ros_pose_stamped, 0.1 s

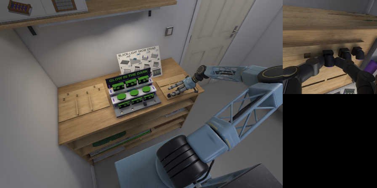R 584 -437 906, 26 39 -88, -8 92 39, 17, tips 0 -23 175, 30 118 163, 0 18 176, -30 119 162. Base. Camera 11 173 1780, 59 -25 -77, -38 -92 0
pose: {position: {x: 0.5839, y: -0.4371, z: 0.9065}, orientation: {x: -0.013, y: 0.970, z: 0.201, w: 0.135}}
gripper: {position: 0.0174}
thumb: {thumb_x: 0.0000, thumb_y: -0.0227, thumb_z: 0.1749}
index: {index_x: 0.0303, index_y: 0.1176, index_z: 0.1632}
middle: {middle_x: 0.0000, middle_y: 0.0179, middle_z: 0.1764}
ring: {ring_x: -0.0303, ring_y: 0.1185, ring_z: 0.1624}
base: {forward: 0.0000, left: 0.0000, turn_left: 0.000}

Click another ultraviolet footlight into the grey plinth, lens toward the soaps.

pose: {position: {x: 0.5839, y: -0.4364, z: 0.9062}, orientation: {x: -0.013, y: 0.970, z: 0.202, w: 0.135}}
gripper: {position: 0.0024}
thumb: {thumb_x: 0.0000, thumb_y: 0.0120, thumb_z: 0.1571}
index: {index_x: 0.0303, index_y: 0.1099, index_z: 0.1689}
middle: {middle_x: 0.0000, middle_y: -0.0290, middle_z: 0.1469}
ring: {ring_x: -0.0303, ring_y: 0.1106, ring_z: 0.1683}
